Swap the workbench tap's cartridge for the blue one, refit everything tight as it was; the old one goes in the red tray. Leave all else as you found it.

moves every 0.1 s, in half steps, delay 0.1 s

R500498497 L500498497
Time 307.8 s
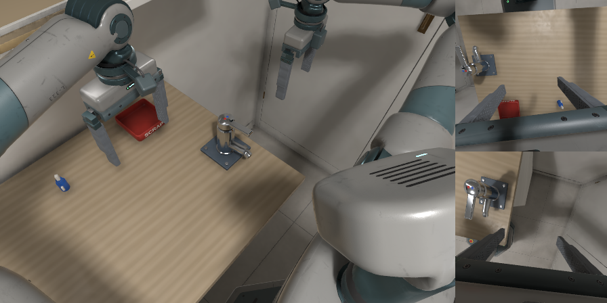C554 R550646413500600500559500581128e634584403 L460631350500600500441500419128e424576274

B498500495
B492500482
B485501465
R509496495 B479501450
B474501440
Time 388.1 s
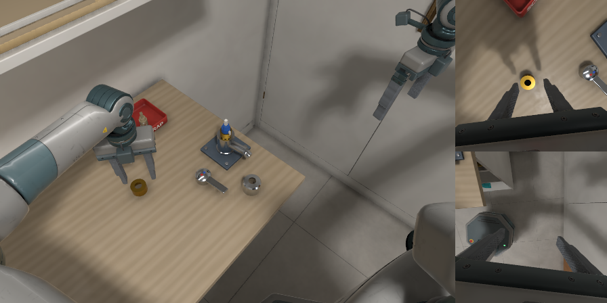C554 R613645392500600500582500557128e690584356 L446682356500600500596499529062e417603277

L492510494499416502500
L498500496499410502500
L500498500500408500500
L498498499500406500500e505488504
L500498497500424500500
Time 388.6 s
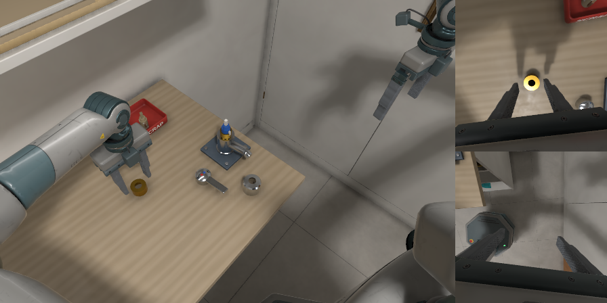C554 R613646392500600500582500557128e690584356 L445684356500600500557500582062e417603276

L500496497500454500500
hold
hold
L500500497
hold
L500510497
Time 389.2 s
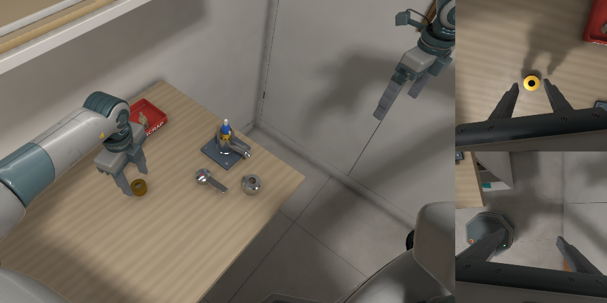C554 R613646392500600500582500557128e690584356 L445684356500600500539500592062e417601277

L501528498
L501542498
L501546498
L500534497
L500520497
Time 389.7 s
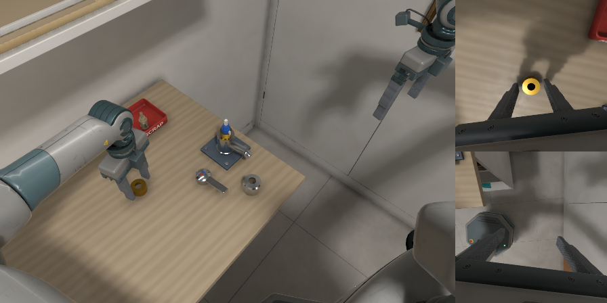C554 R613646392500600500582500557128e690584356 L445692356500600499540501592062e417606278

hold
hold
L500498497500500500460
L500498497500500500460
L500498497500500500460
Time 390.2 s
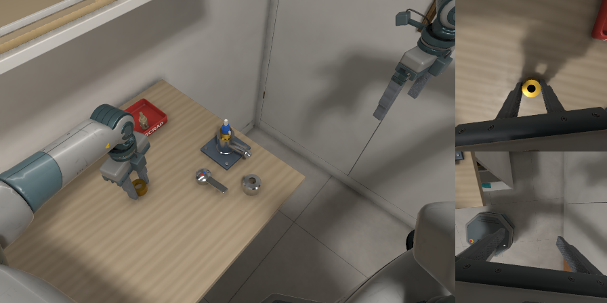C554 R613646392500600500582500557128e690584356 L445693356500600500540500592042e417606278

L500498497502500501490
L503484500502496501490
L509460502501488498490
L525434513501476498500
L550420528500464500500e532450537
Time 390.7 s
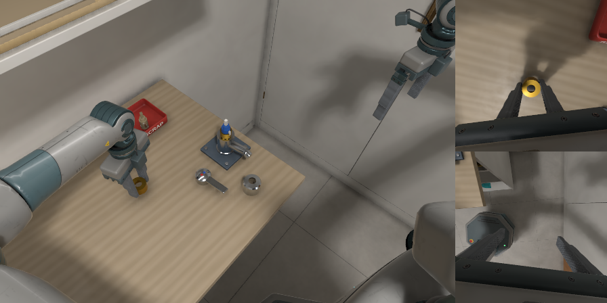C554 R613645392500600500582500557128e690584356 L447687357500600500534500594042e418603278

L575418541500456500500e548446558
L593424553500454500500e561446571
L601432557500454500500
L604436559500452500500
L605438558500452500500
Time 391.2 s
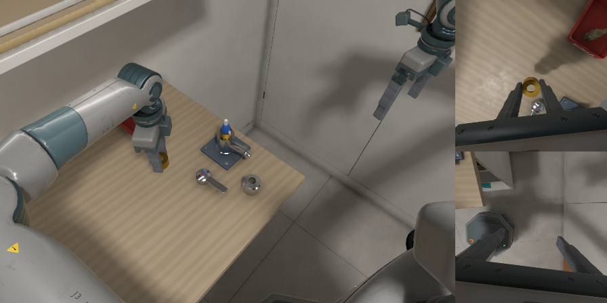C554 R613646393500600500582500557128e690584356 L466671368500600500500500600042e430592292

L605440558501452498500
L604440559501454498500
L605442561501454498500
L605444561500452500500
L607450559502452501500
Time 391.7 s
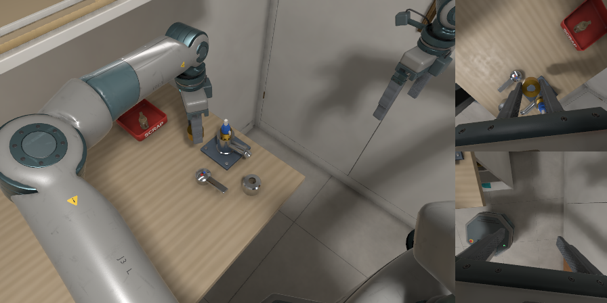C554 R613646392500600500582500557128e690584356 L489659382500600499464501593042e450584307

L595468552502452501500
L575492541503454500500
L547506525501462498500
L522508511501476498500
L506502502
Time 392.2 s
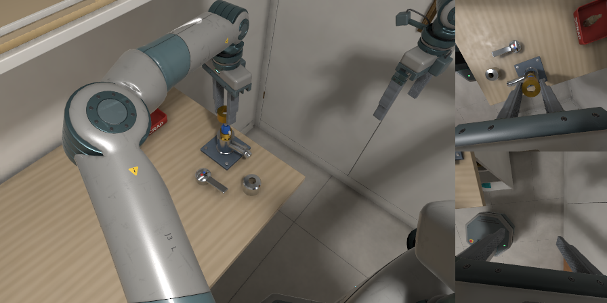C554 R613646393500600500582500557128e690584356 L504656391500600500437500577042e464582316

hold
hold
hold
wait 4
L498514493
L498532493
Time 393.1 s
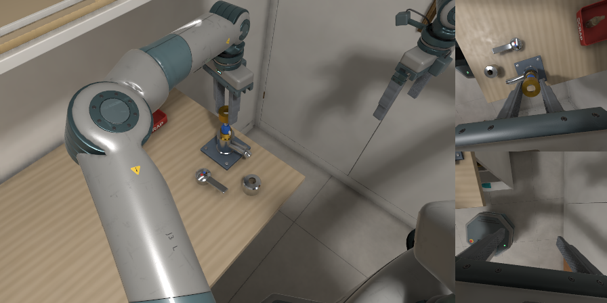C554 R613646392500600500582500557128e690584356 L505657391500600500436500577042e464582316

L498546493
L498548496
L500542497
L500536497
L500526497
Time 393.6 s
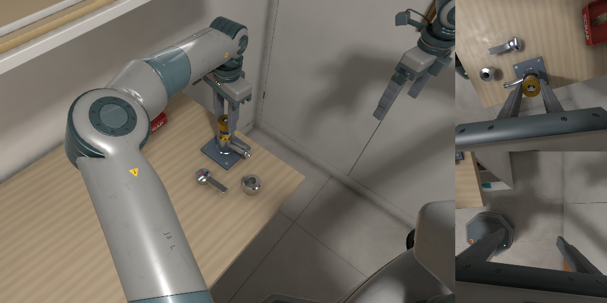C554 R613646392500600500582500557128e690584356 L504666391500600500436500577042e463587317

L500520497500508500500
L500512497500544500500
L500506497500588500500
L500502497501618498500
L501500496501630498500
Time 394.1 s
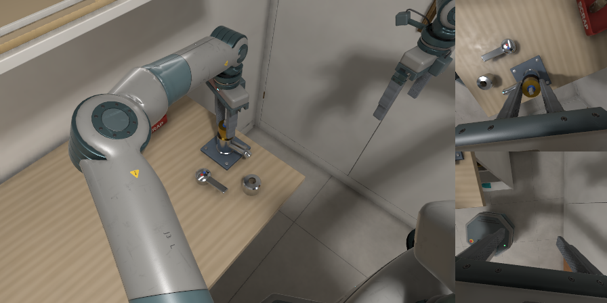C554 R613646392500600500582500557128e690584356 L504670391500600500463500593042e461591318

L501500496501632498500
L501500496501632498500
L502500494501632498500
L501500493500634500500
L501500493500634500500
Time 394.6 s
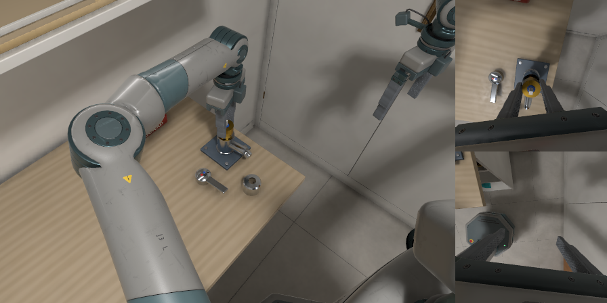C554 R613646393500600500582500557128e690584356 L504670391499600500558500582042e459596319

L501500493500634500500
L499500492500632500500
L499500492500632500500
L499500492500634500500
L499500492500634500500
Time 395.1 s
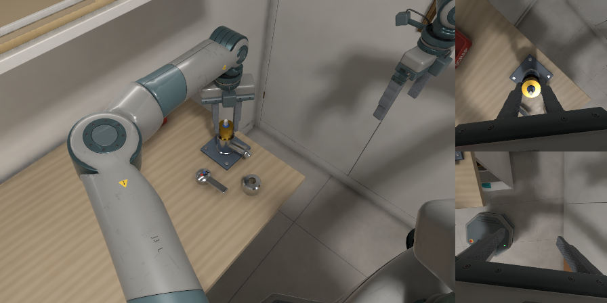C554 R613646393500600500582500557128e690584356 L505670392500600501600500495042e458601319

L496500492499634502500
L496500492499632502500
L496500492499632502500
L496500492499632502500
L495500493499634502500e505508504
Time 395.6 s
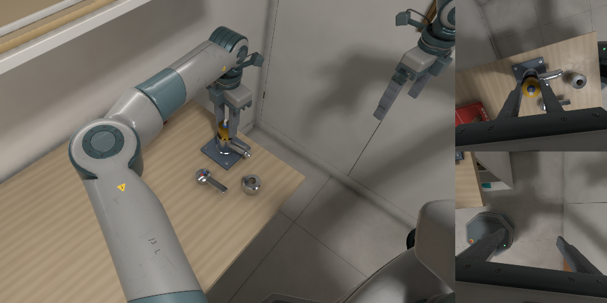C554 R613646392500600500582500557128e690584356 L505670391500600501549500413042e457605320

L495500493499634502500
L495500493500634503500
L494500495500632503500
L494500495502632501500
L494500495502632501500
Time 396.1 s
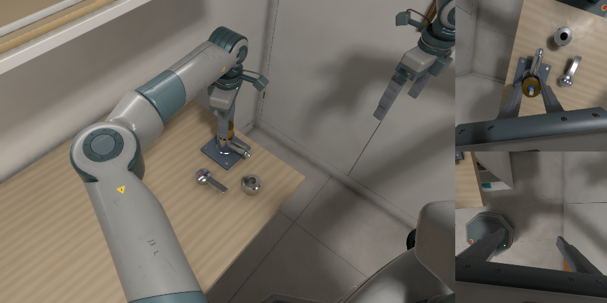C554 R613646392500600500582500557128e690584356 L505670391501600500453500412042e457607320

L495500496502634501500
L495500496502634501500
L495500496502634501500
L497500497502626501500
L497500497502588501500
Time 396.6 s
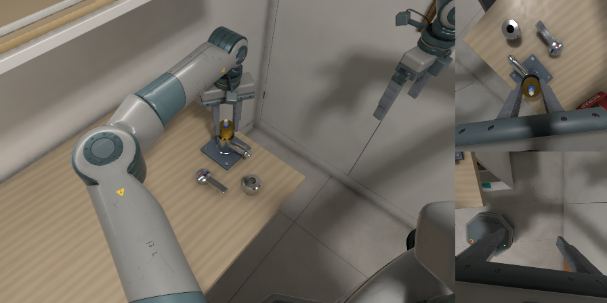C554 R613646392500600500582500557128e690584356 L505670391500600500400500493042e457609320

hold
hold
hold
hold
L497500497502502501513
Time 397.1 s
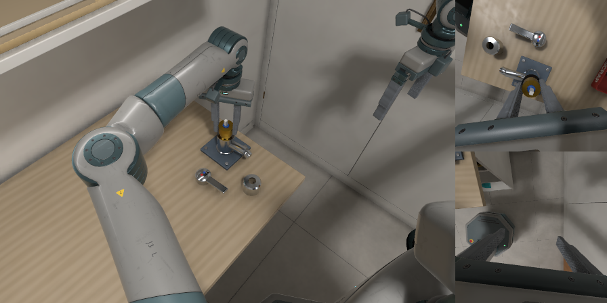C554 R613646392500600500582500557128e690584356 L504670391500600500402500521042e457610320

hold
hold
hold
L500496497500492500500
L500494497500452500500
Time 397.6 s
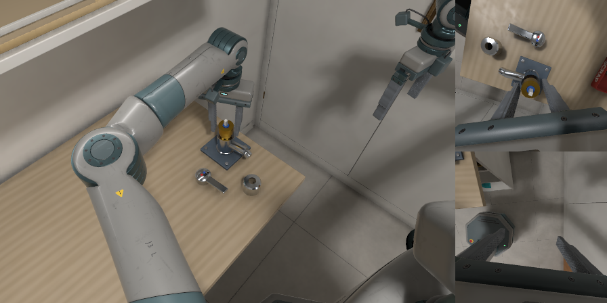C554 R613645392500600500582500557128e690584356 L504671391500600500402500522055e457610320

L500494497501410498500
L500494497501378498500
L500496497500366500500
L500498497500362500500
L500498497500362500500
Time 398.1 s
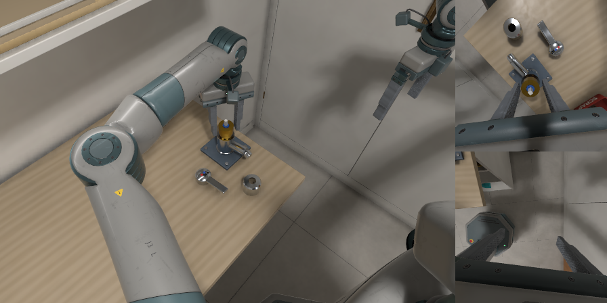C554 R613645392500600500582500557128e690584356 L504670391500600500414500450055e457608320

L500498497500364500500
L500498497500364500500e504484498
L500498497500362500500
L500498497500362500500
L501498496501362498500
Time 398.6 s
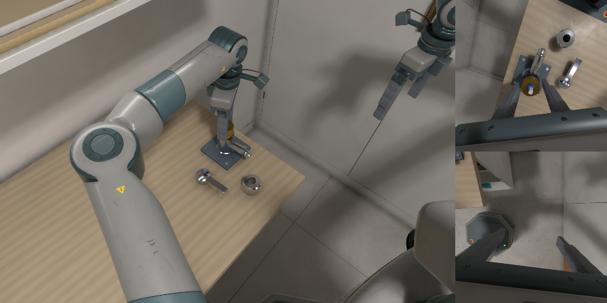C554 R613645392500600500582500557128e690584356 L504670391500600500500500400055e458605320

L500498497503362500500
L500496497502362501500
L500496497500364500500
L500498497500364500500
L500500497501362498500
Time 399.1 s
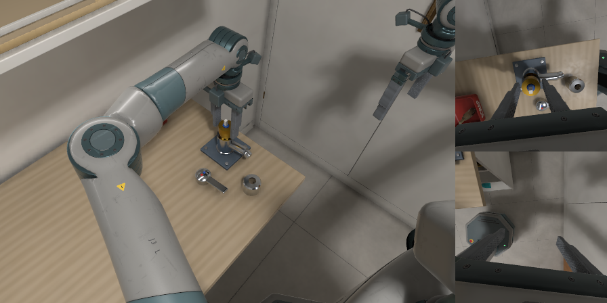C554 R613646392500600500582500557128e690584356 L504670391500600500587500450055e458602319

L500498497501362498500
L500498497500362500500
L500496497500364500500
L500498497500364500500e513474500
L498498496500362500500
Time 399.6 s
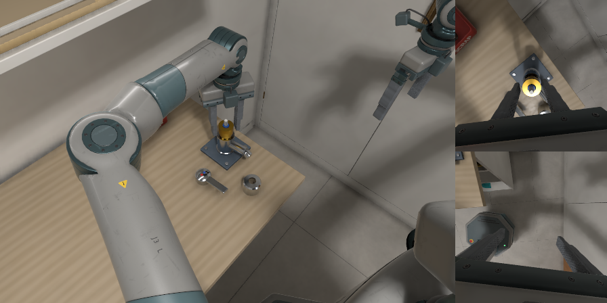C554 R613646392500600500582500557128e690584356 L504670391500600500587500550055e459598319

L500496497500362500500
L500498497500362500500
L500498497500370500500
L500498497500410500500
L500498497500454500500
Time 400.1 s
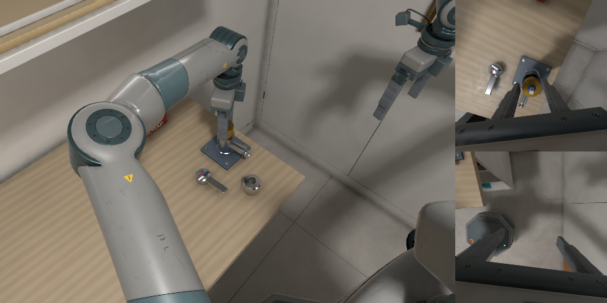C554 R613645392500600500582500557128e690584356 L504670391500600500503500600055e461592318

hold
hold
hold
L500498497500500500460
L500498497500500500460
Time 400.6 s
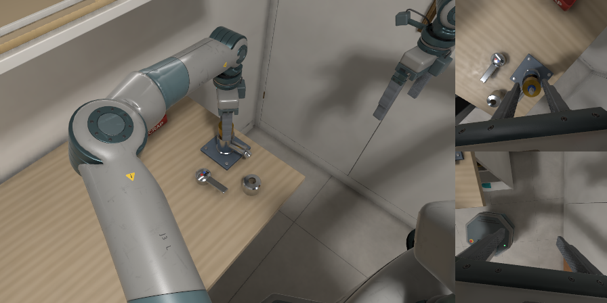C554 R613646392500600500582500557128e690584356 L504670391500600500491500600055e461592318

L500498497500500500460
L499496494500500500490
L499496494500508500490
L499498494500546500490
L499498494500592500500
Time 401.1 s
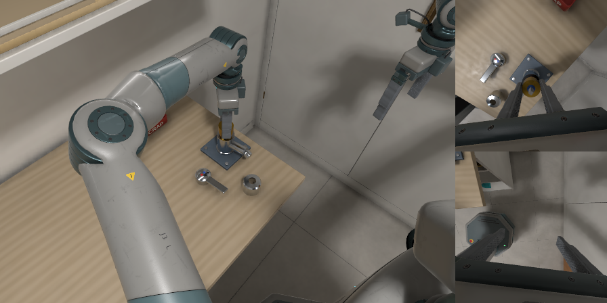C554 R613646393500600500582500557128e690584356 L504670391500600500494500600041e461592318

L499498494500624500500
L499498494500636500500
L499498494500638500500
L499498494500638500500
L501498493500638500500
